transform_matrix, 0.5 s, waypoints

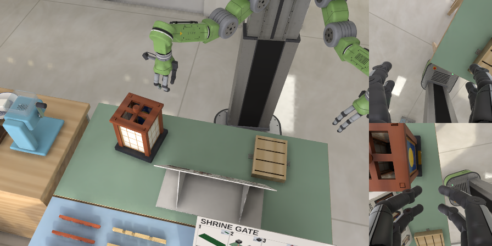R 340 -468 1061, 0 0 -100, -96 28 0, 26, tips 19 -21 146, 18 21 146, -18 21 147, -18 -21 147. L 427 289 1011, 0 0 -100, 32 -95 0, 126, tips 18 74 147, 18 -74 147, -18 -74 147, -18 74 147. Base. Camera 1245 -310 2031, -59 -5 -80, -9 100 0
right matrix: -0.277 -0.961 -0.001 0.340 -0.961 0.277 0.004 -0.468 -0.003 0.002 -1.000 1.061; gripper: 0.026; thumb: 0.019 -0.021 0.146; index: 0.018 0.021 0.146; middle: -0.018 0.021 0.147; ring: -0.018 -0.021 0.147
left matrix: 0.948 0.319 0.004 0.427 0.319 -0.948 -0.001 0.289 0.004 0.002 -1.000 1.011; gripper: 0.126; thumb: 0.018 0.074 0.147; index: 0.018 -0.074 0.147; middle: -0.018 -0.074 0.147; ring: -0.018 0.074 0.147
base: 0.000 0.000 0.000

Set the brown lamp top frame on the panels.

done
